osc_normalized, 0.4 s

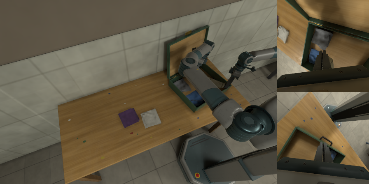R 419 -140 173, -19 24 -95, -59 74 31, 4. L 629 28 173, -17 27 -95, 59 -74 -32, 4. Base. Camera 20 722 1168, 52 -16 -84, -35 -94 -4

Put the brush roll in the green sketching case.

[0.071, 0.065, -0.017, 0.006, 0.009, -0.325, 0.92, 0.237, -0.222, -0.021, 0.014, -0.022, -0.321, 0.92, 0.000, 0.000, 0.000]
